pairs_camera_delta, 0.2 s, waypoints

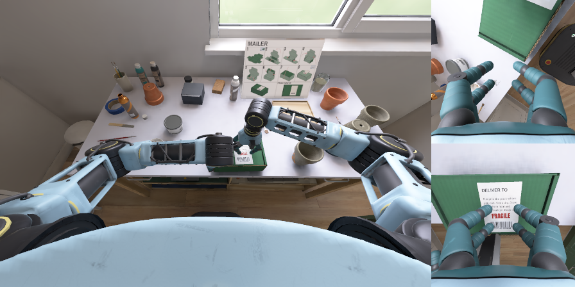R 126 20 613, 0 49 87, 100 -2 1, 33, tips 18 -25 131, 19 25 131, -19 25 131, -19 -25 131. L -23 46 556, -15 13 98, 36 93 -7, 31, tips 18 24 131, 19 -23 131, -19 -23 131, -19 24 131. Base. Head 1 60. Camera 1395, 0 -50 -86

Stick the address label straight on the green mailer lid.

R: position x=+0 y=+20 z=-9 rotation rx=-0.3 ry=+0.0 rz=-0.1 grip=-1 thumb thumb_x=+0 thumb_y=+0 thumb_z=+0 index index_x=+0 index_y=-1 index_z=+0 middle middle_x=+0 middle_y=+1 middle_z=+0 ring ring_x=+0 ring_y=+0 ring_z=+1 | L: position x=-50 y=-8 z=+1 rotation rx=-0.6 ry=-3.8 rz=-5.6 grip=+1 thumb thumb_x=+0 thumb_y=+1 thumb_z=+0 index index_x=+0 index_y=+0 index_z=+0 middle middle_x=+0 middle_y=+0 middle_z=+0 ring ring_x=+0 ring_y=+0 ring_z=+0 | base forward=+0 left=+0 turn_left=+0.0
